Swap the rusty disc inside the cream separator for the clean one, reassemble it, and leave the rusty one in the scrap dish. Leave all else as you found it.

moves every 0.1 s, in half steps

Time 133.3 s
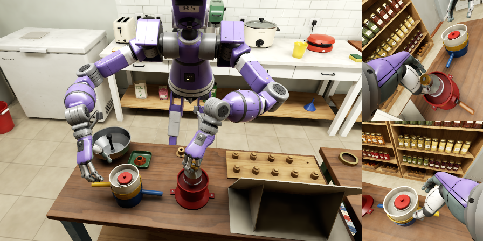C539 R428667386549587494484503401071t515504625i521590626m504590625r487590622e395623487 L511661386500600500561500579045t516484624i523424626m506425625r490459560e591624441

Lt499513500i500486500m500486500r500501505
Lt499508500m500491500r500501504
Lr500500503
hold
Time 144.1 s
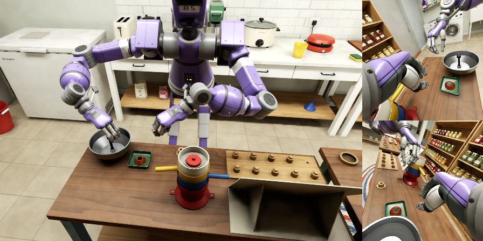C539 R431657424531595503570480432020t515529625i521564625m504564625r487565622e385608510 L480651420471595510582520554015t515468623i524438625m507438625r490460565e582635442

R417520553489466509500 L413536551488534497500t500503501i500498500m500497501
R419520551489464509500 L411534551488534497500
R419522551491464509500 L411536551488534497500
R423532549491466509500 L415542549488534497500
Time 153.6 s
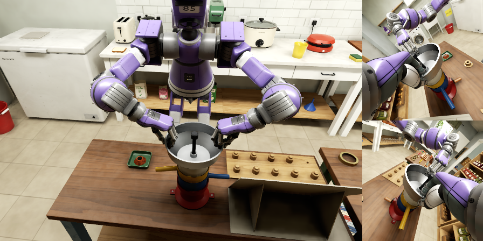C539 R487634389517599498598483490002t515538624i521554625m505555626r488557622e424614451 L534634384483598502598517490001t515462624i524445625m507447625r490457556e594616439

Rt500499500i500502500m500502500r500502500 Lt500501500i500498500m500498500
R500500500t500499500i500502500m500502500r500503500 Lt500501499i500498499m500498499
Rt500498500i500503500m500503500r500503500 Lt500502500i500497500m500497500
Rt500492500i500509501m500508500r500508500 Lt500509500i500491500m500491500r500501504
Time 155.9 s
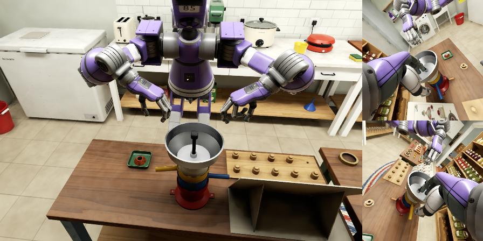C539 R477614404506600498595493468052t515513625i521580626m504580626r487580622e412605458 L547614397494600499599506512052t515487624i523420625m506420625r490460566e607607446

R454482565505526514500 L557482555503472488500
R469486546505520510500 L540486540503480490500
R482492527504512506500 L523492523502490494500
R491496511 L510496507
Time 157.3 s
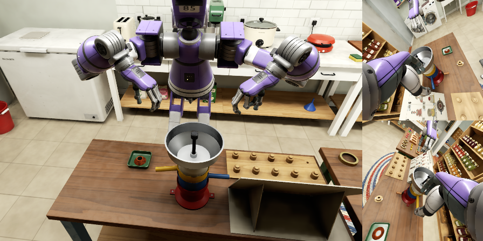C539 R470611413500600500590500456052t515513625i521580626m504580626r487580622e404602465 L555612404500600500597500525052t515487624i523420625m506420625r490460566e617605455

hold
hold
hold
hold
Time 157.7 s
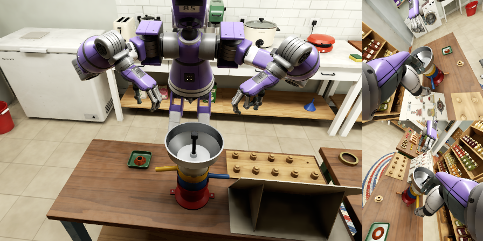C539 R470612413500600500590500456052t515513625i521580626m504580626r487580622e404602465 L555612404500600500597500525052t515487624i523420625m506420625r490460566e617605455

hold
hold
hold
hold
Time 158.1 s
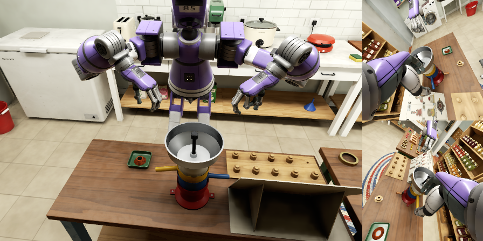C539 R470612413500600500590500456052t515513625i521580626m504580626r487580622e404602465 L555612404500600500597500525052t515487624i523420625m506420625r490460566e617605455

done
